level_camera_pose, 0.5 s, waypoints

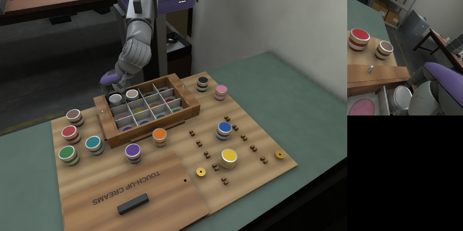R -218 514 534, -1 100 0, -95 0 32, 21, tips 14 18 122, 15 75 123, 7 33 70, -8 28 64, -17 31 57. Base. Camera 1384, 0 75 66, 100 0 0
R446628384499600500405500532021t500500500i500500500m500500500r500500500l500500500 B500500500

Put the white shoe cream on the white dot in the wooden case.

R445629384500600500405500532029t500495500i500506500m500500501l501500501
